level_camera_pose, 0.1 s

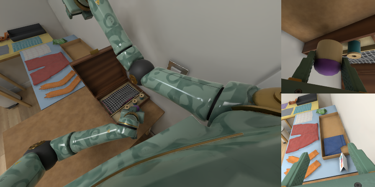R -275 142 537, -60 48 64, 73 0 68, 73. L -30 516 236, 9 74 66, -99 0 13, 48. Base. Camera 619, 0 82 57, 100 0 0
R431535384440548564573500568073 L492629309509574566401500513048 B500500500

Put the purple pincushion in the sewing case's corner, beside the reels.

L484629306512574566402500518046
